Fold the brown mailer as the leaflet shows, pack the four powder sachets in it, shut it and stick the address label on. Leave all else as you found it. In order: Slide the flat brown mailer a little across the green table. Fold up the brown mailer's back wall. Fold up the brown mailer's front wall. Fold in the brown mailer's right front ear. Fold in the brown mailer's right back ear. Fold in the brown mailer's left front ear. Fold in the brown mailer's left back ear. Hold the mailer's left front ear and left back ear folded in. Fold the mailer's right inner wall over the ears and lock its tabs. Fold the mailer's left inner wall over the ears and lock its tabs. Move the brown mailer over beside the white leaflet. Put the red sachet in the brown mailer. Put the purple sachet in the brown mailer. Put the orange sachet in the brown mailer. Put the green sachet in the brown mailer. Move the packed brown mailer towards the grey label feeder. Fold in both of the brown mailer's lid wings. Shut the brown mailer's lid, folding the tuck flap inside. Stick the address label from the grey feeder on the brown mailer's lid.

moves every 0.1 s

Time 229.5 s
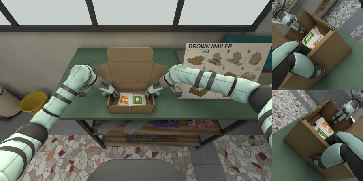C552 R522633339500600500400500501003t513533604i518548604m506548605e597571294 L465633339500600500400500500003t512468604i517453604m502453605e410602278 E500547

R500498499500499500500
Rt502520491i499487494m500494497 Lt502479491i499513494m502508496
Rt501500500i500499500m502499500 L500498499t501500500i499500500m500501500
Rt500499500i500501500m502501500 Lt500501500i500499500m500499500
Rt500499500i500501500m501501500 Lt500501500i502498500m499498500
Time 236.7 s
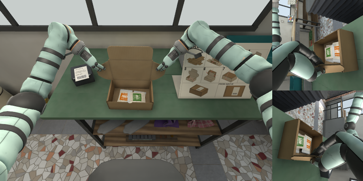C552 R530596357467589531432500427000t511532603i517539604m504549604e593560299 L456596357533589532431500572000t511469602i517462603m501453605e413581296 E500547

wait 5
Lm504514492
hold
hold
R499498494503508501500t509535478m500489493 L501498494502492499500
R497498490505515503500 L502498490504484497500
R497498488505517504500e525505483 L503498488505482496500
R497499488505518504500 L503498489505482496500
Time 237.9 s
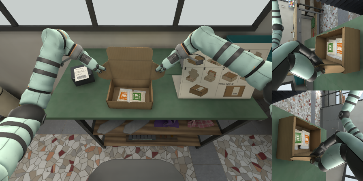C552 R529596355471586541420501440000t511531603i517539604m506548603e601562294 L457596354529586542419499559000t511469602i517462603m500453605e410589289 E500547

R497500489505519503500 L503498490505482496500e504526481
R497500490505518503500 L504499490505483496500m504515491e508526481
R495500489507517504500 L506500490506483497500
R492500489509517504500t511534478m498488494 L509500489508484497500
R489500488511516503500 L512500489510485497500
